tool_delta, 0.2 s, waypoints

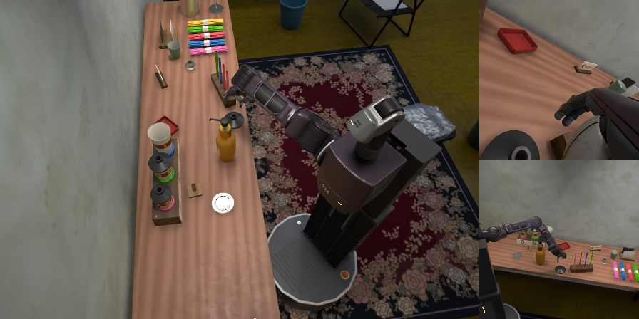R -36 1228 1065, -1 100 -1, -88 0 47, 60, tips 12 3 104, 20 76 105, 5 76 105, -8 34 56, -18 33 50. Base. Camera 2160, -1 85 52, 100 1 0

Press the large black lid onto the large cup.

R497498530500500505501t500500501i500499500m500500500r500500500l500500500 B500500500
